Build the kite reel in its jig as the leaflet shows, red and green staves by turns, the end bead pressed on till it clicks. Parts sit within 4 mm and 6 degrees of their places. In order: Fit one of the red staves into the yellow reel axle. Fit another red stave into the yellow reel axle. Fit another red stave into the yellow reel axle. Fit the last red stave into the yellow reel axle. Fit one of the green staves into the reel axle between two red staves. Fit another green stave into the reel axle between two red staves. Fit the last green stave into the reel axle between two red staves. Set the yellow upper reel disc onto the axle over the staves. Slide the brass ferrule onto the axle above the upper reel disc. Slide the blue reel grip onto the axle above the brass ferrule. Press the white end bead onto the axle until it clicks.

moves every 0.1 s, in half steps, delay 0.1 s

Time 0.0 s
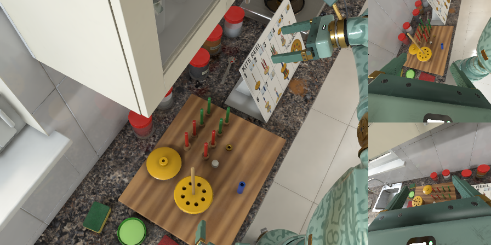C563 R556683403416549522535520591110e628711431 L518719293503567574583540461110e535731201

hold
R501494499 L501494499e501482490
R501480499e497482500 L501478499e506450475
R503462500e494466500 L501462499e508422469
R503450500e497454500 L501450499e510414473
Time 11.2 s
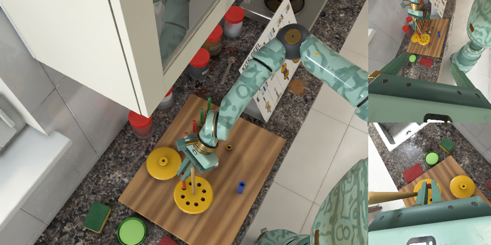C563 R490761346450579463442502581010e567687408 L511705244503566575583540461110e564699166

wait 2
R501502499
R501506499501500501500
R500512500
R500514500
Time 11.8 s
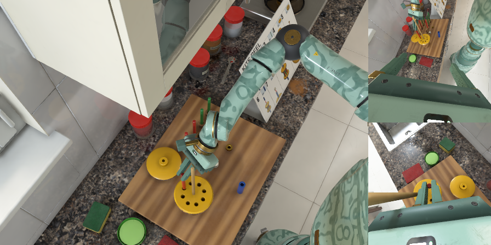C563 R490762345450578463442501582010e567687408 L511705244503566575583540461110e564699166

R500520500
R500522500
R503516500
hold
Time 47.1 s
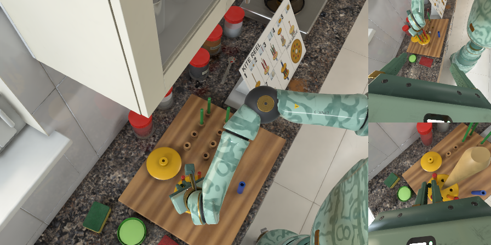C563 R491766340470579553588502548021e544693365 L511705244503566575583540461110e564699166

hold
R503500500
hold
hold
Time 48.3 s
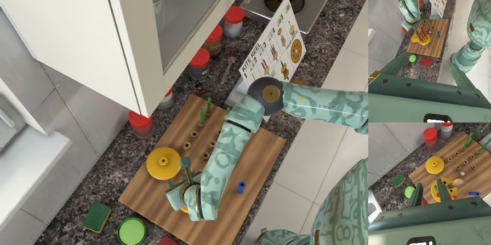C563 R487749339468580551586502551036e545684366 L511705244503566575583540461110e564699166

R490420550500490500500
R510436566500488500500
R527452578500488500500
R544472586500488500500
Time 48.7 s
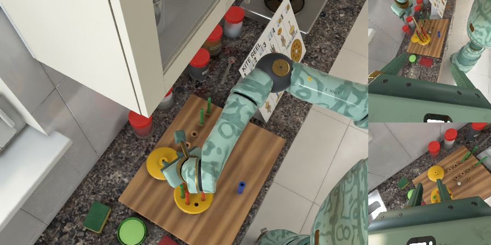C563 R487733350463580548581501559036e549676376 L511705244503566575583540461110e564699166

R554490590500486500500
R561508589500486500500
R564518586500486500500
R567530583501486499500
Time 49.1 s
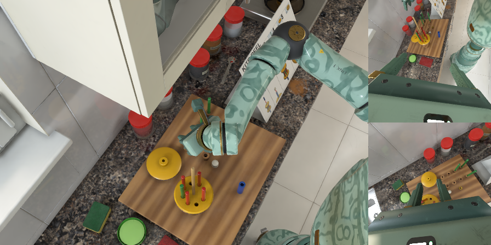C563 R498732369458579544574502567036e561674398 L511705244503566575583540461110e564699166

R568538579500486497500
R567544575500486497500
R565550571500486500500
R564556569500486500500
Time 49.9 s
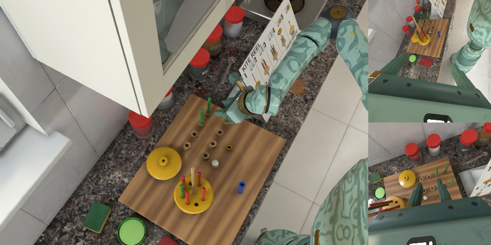C563 R524754400450579535559502581036e600691428 L511705244503566575583540461110e564699166

R551576557500488500500
R545576551500490500500
R540572545500492500500
R530560535500494500500
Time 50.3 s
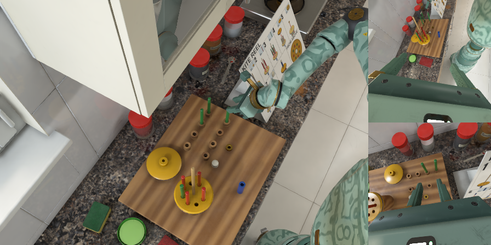C563 R534770412448580531552501585036e617697431 L511704244503566575583540461110e564699166

R523550525500496500500
R511536517500496500500
R506524511
R501512504
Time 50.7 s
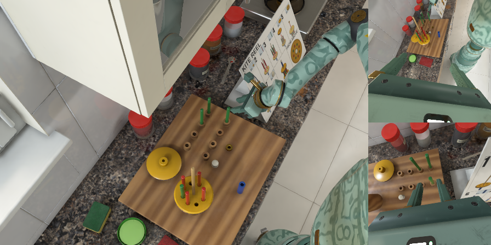C563 R538780417447580529549501587036e621698431 L511705244503566575583540461110e564699166

hold
hold
R501498499
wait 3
R484522507
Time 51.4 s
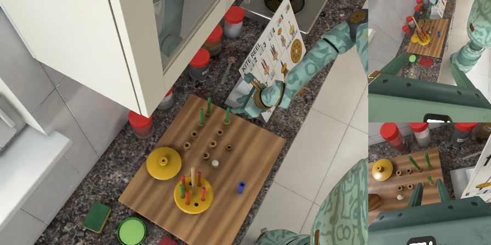C563 R538781417447580529549501587036e621698431 L511705244503566575583540461110e564699166

R470546516
R470546516
R479532510
R492514506499500501500
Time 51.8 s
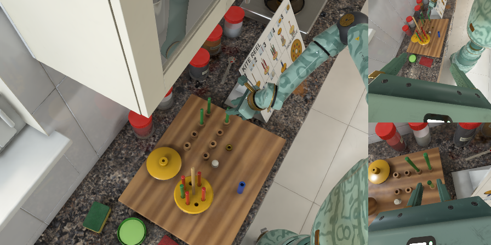C563 R533788419447580529549501587036e614701430 L511705244503566575583540461110e564699166

hold
hold
R501500499500500500464
hold
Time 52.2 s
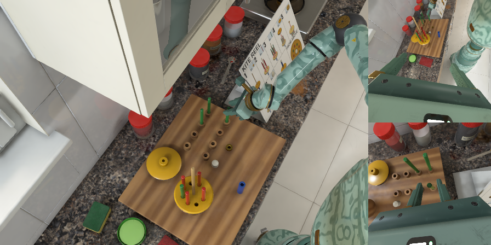C563 R532789420446579529549502587036e612701430 L511704244503566575583540461110e564699166

R500500500
hold
hold
hold
R500470500
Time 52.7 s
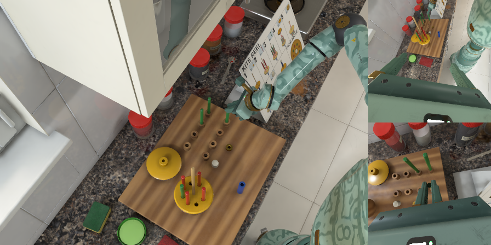C563 R532790420447580529549502587010e612701430 L511705244503566575583540461110e564699166

R497444497500498500500
R487444479500492500500
R475460458500486500500
R460462435500480500500
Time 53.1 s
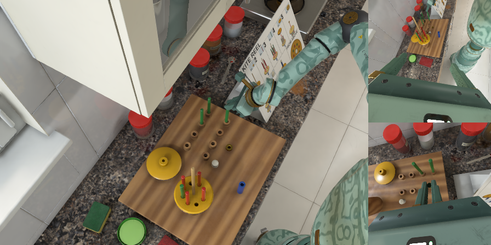C563 R531780417446580526546502589010e616699430 L511704244503566575583540461110e564699166

R453458419500478500500
R455456412500476500500
R455456410500476500500e442488490
R458458410500478500500e435484486
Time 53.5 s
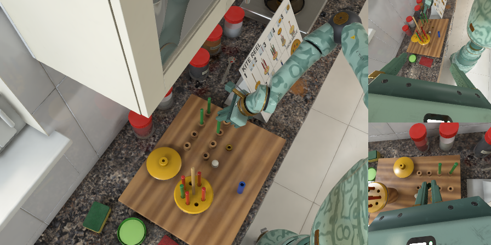C563 R521772400442580517531502595010e608698429 L511705244503566575583540461110e564699166

R456460408500480500500e431484482
R456464408499482501500e428484476
R453466408499482501500e425484470
R453472408500482500500e422486465
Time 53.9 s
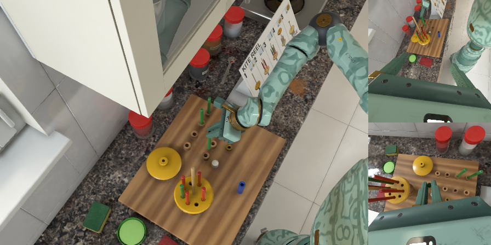C563 R512764380440579509517502599010e593695425 L511705244503566575583540461110e564699166

R452476410500484500500e422488459
R453484414500488500500e426494455 Le499496501
R456488422499490501500
R465498434499492501500
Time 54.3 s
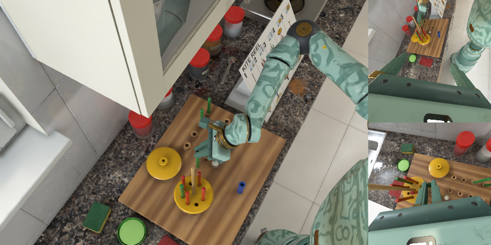C563 R501759361440580503506501600010e577692417 L511704244503566575583540461110e563700166

R475504449
R483506466500496500500
R490506479
R499504490
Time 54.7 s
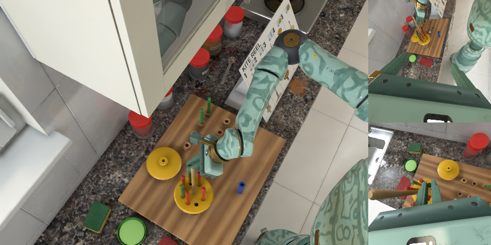C563 R496760351440580500502502600010e567693409 L511705244503566575583540461110e564699166

hold
R501500501
R500500500
hold
hold
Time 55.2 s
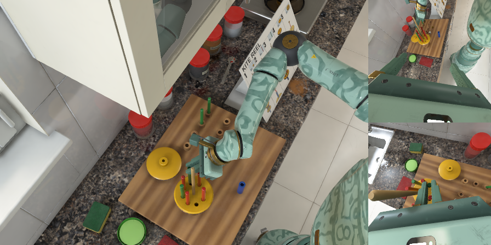C563 R496760351439580500502502600010e566693408 L511705244503566575583540461110e564699166

hold
hold
hold
R501498501
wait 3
R504504499
R507508496
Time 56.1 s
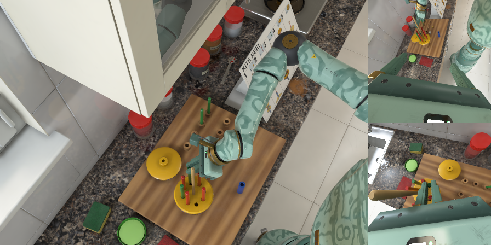C563 R496760351439580500502502600010e567693408 L511705244503566575583540461110e564699166

R506512497499500501500
R503514500
R501520501
R501524499
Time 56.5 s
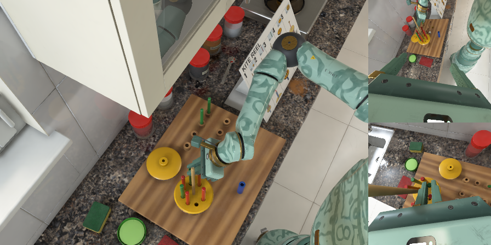C563 R497763350439579500502502600010e567695408 L511705244503566575583540461110e564699166

R501518499
hold
hold
R501500501500500500510
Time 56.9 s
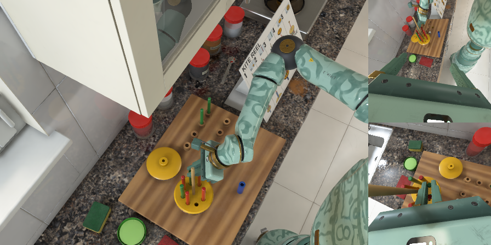C563 R497766350439579500502502600010e566697408 L511705244503566575583540461110e564699166

R501500501500500500505
hold
hold
hold
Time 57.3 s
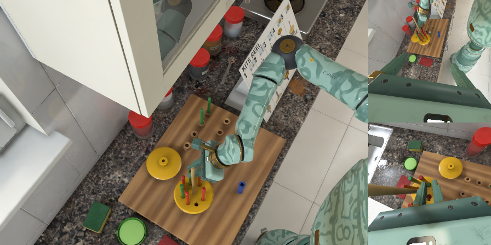C563 R497766350439579500502502600015e566697408 L511705244503566575583540461110e564699166

hold
R503484500
R506470503
R514470523
R523478548500500500521
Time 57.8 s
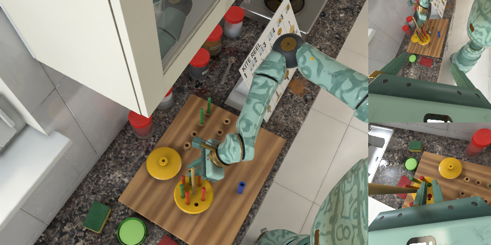C563 R497763351439579500502502600015e567696408 L511705244503566575583540461110e564699166

R530492575
R531504596
R528520605
R524532603
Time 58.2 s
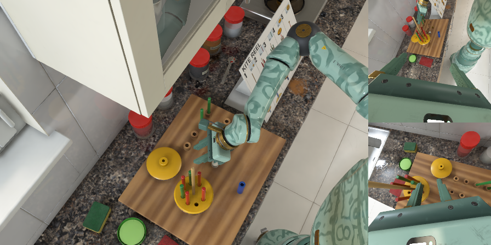C563 R503761365439579500502502600036e579694418 L511705244503566575583540461110e564699166

R520542602
R517546602501502501500
R516546600
R518544600501502501500e545504514
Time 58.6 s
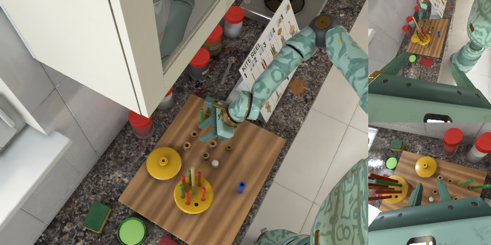C563 R507770387438579500503502600036e595697426 L511705244503566575583540461110e564699166

R521538598e540500511
R521530592501502501500
R520520576
R517512562
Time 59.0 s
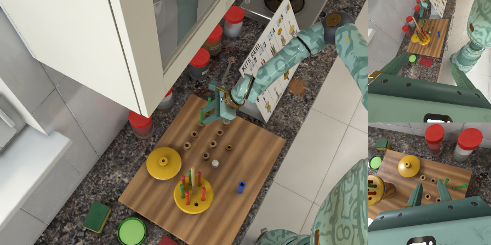C563 R511778408438578501504501600036e603698428 L511705244503566575583540461110e564699166

R511506542
R506506525500502503500
R500504511
R500500503500500500500
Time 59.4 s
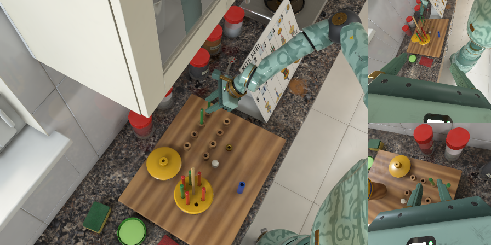C563 R513780418437578502504501600036e607698429 L511704244503566575583540461110e564699166

hold
hold
hold
R482522499
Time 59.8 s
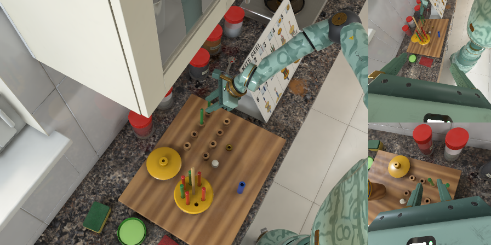C563 R513780419437578502504501600036e607698429 L511705244503566575583540461110e564699166

R463544500
R463544500
R475530500
R490514501
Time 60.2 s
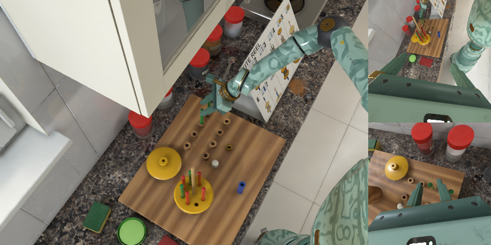C563 R507787419437578502504501600036e599701427 L511705244503566575583540461110e564699166

R500504500
hold
R500500500500500500464
hold
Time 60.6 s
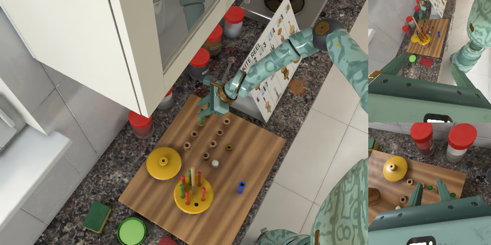C563 R506789419437577502504501600036e597702426 L511704244503566575583540461110e564699166

hold
hold
hold
hold
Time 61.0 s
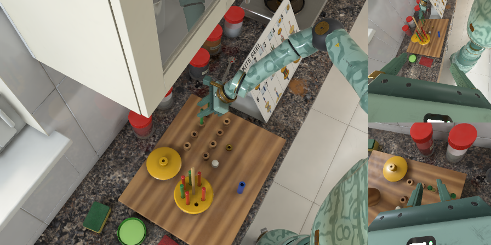C563 R506789419437578502504501600022e597702426 L511705244503566575583540461110e564699166

hold
hold
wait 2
R500470500
R503444497
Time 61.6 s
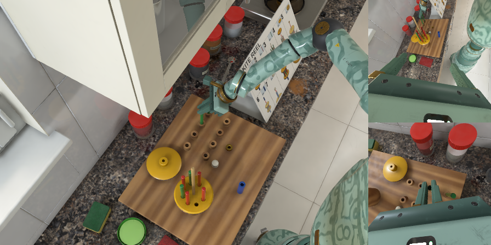C563 R506789419437578502504501600011e597702426 L511705244503566575583540461110e564699166

R508444483500498500500
R516462462
R521470436500496500500
R527470417500496500500
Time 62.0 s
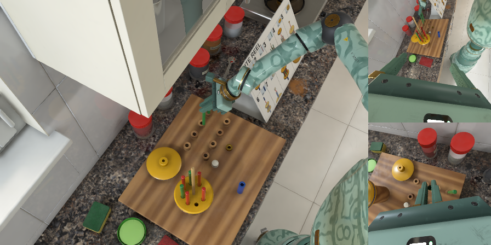C563 R508778413437577501503501600011e602698428 L511705244503566575583540461110e564699166

R528470404500496500500
R527472402
R523474401500498500500
R521474400500496500500e469498492
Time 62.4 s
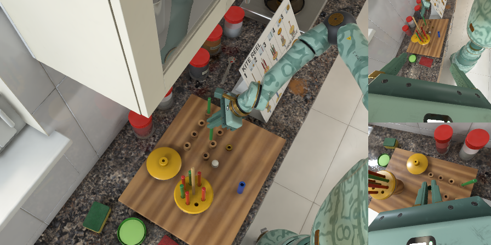C563 R514772393437578500501501600011e604698429 L511705244503566575583540461110e564699166

R517474398e458498489
R514474398e443496483
R511474398500498500500
R504472400
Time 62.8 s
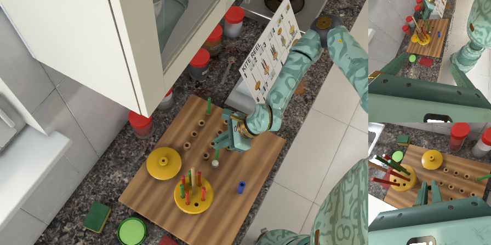C563 R518767371437578499499501600011e595698426 L511705244503566575583540461110e564699166

R500474398500498500500
R496472400
R489472401500498500500
R480474401500496500500
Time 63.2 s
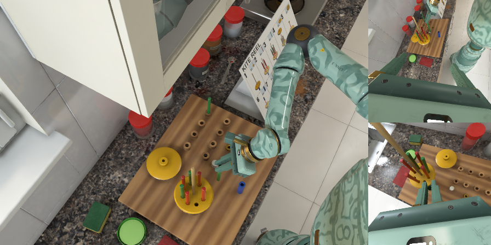C563 R518761350437578499498501600011e578698417 L511705244503566575583540461110e564699166

R467478408e419486425
R458482421e433486431
R449488446e455492446
R448496470e473500465
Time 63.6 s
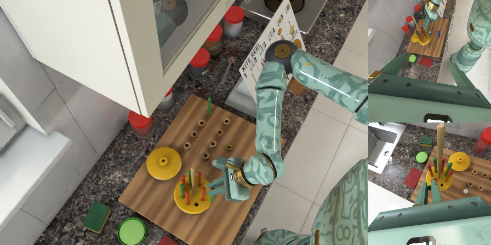C563 R510757331437578498497500600011e561695402 L511705244503566575583540461110e564699166

R452508494e489504486
R459516513499498501500
R475518520
R487514518
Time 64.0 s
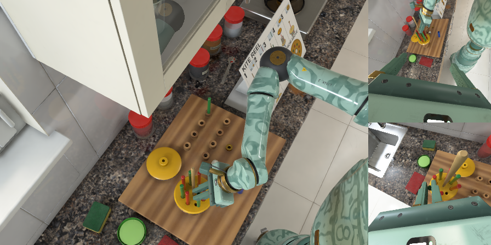C563 R500759331437578497496501600011e557696397 L511705244503566575583540461110e564699166

R496508510
hold
hold
hold
hold
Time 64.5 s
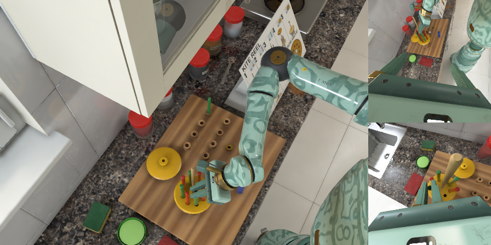C563 R499761332437577497496501600011e558697398 L511705244503566575583540461110e564699166

R501504501
R501510501
R503512500
R503514500
R503520500
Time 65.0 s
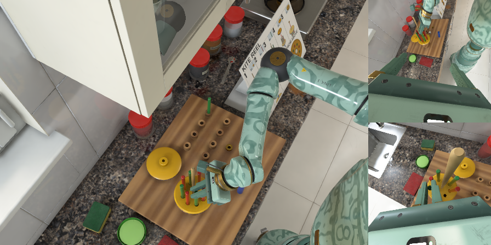C563 R499762332437577497496501600011e558698398 L511705244503566575583540461110e564699166

R500524500
R500516500
hold
hold
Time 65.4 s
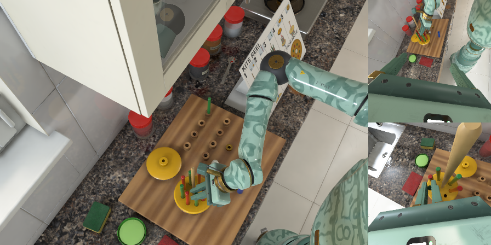C563 R499766332437577497496501600011e558701398 L511705244503566575583540461110e564699166

R503504500500500497510
R503504500500500497505
hold
hold
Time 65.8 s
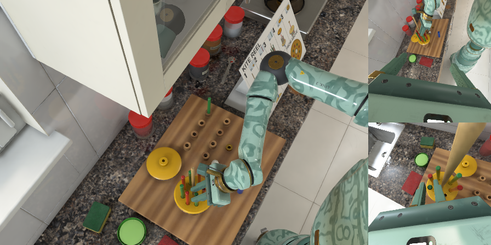C563 R499767332437578497496501600015e558701398 L511705244503566575583540461110e564699166

hold
R500498500
hold
hold
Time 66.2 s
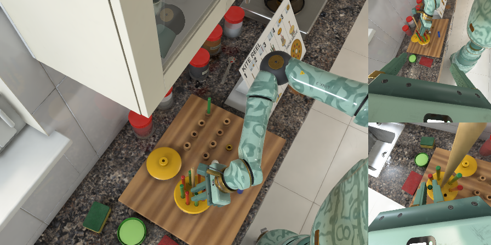C563 R500767332437578497496501600016e558701398 L511705244503566575583540461110e564699166

hold
hold
R503484500
R507470501
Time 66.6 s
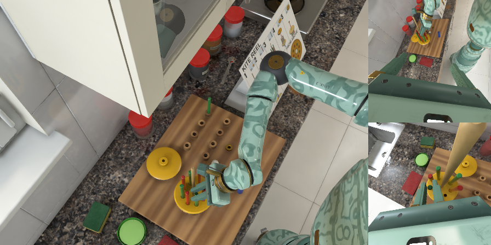C563 R499767332437578497496501600016e558701398 L511705244503566575583540461110e564699166

R528466508
R551474520
R564484541500502500500
R567492564500502500520
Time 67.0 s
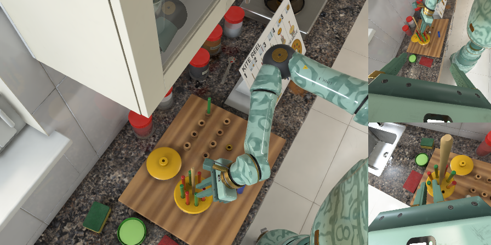C563 R505761334437578497496501600016e561697402 L511705244503566575583540461110e564699166

R559500585500502500500
R547508598500504500500
R534516605501506499500
R527520606501506499500
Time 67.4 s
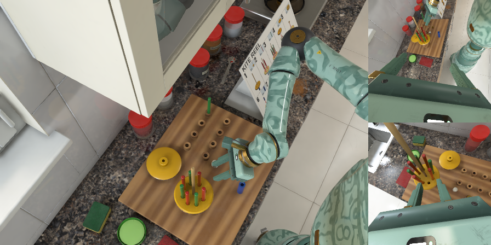C563 R517760351437577498498501600036e576697416 L511705244503566575583540461110e564699166

R518522606500508500500
R511524607500508500500
R507526609501510499500
R506528610501514499500
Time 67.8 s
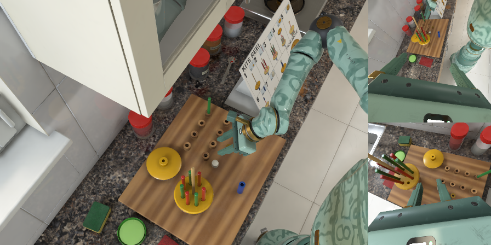C563 R521765373437578501503501600036e597698427 L511705244503566575583540461110e564699166

R504528609500516500500
R500528607499516499500
R499528609499518499500
R499528606500520500500
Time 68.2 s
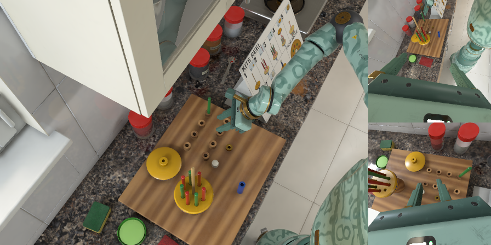C563 R521771397438578507513501599036e610698430 L511705244503566575583540461110e564699166

R500528602501520499500e514496503
R500526593501518499500e503498500
R501520578500514500500e503500500
R506516559500510500500
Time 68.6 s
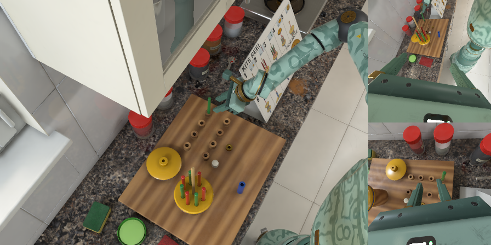C563 R521777419440579516527501596036e613698430 L511704244503566575583540461110e564699166

R504510541
R504508524500504500500
R503504511
hold
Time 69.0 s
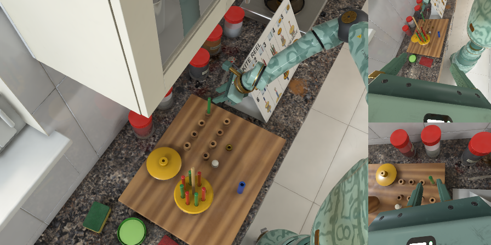C563 R522780428441579518532501595036e614698430 L511705244503566575583540461110e564699166

hold
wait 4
R500500497
hold
hold
